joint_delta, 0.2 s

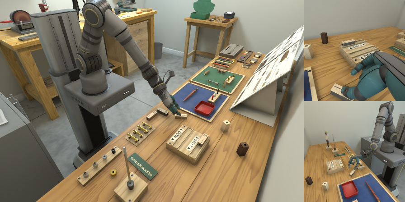R joints 3 23 26 128 61 -37 14, 521 115 53, 51 40 -76, 60 -80 -2, 18, tips 13 18 104, 13 60 105, 5 37 62. Torso joints 506. Base. Camera 807 -415 552, -51 61 -60, 77 63 -1

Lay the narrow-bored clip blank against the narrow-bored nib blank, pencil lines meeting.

R490541525492500435527501t500500500i500500500m500500499 B500500500
